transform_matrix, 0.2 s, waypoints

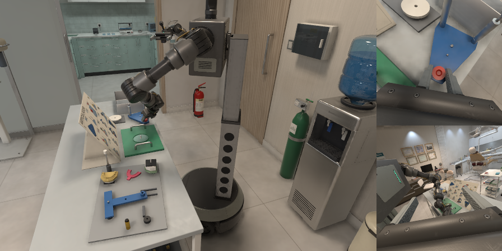R 431 -243 515, -2 100 -7, 100 2 -2, 110. L 462 56 36, 56 -29 -78, -46 -89 0, 31. Base. Camera -124 1345 749, 19 -86 -48, -98 -21 0
right matrix: 0.018 1.000 -0.017 0.431 0.075 0.015 0.997 -0.243 0.997 -0.019 -0.074 0.515; gripper: 0.110
left matrix: 0.690 -0.458 0.560 0.462 -0.359 -0.889 -0.286 0.056 0.629 -0.004 -0.778 0.036; gripper: 0.031
base: 0.000 0.000 0.000

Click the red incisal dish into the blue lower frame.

right matrix: 0.020 1.000 -0.017 0.433 0.075 0.015 0.997 -0.244 0.997 -0.022 -0.074 0.514
left matrix: 0.696 -0.463 0.550 0.461 -0.364 -0.887 -0.285 0.056 0.619 -0.002 -0.785 0.037; gripper: 0.000
base: 0.000 0.000 -0.001
